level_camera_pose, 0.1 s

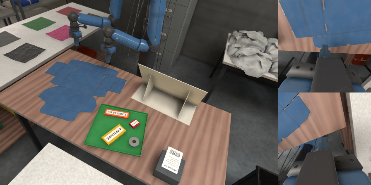R -412 777 1267, 0 100 0, -79 0 62, 0. L -132 742 1036, 0 100 0, -84 0 54, 0. Base. Camera 863, 9 70 70, 99 -12 0
R397694567500600500421500562000 L467686509500600500416500554000 B500500500

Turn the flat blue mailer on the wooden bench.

R397695565500600500420500560000 L468687508500600500415500553000
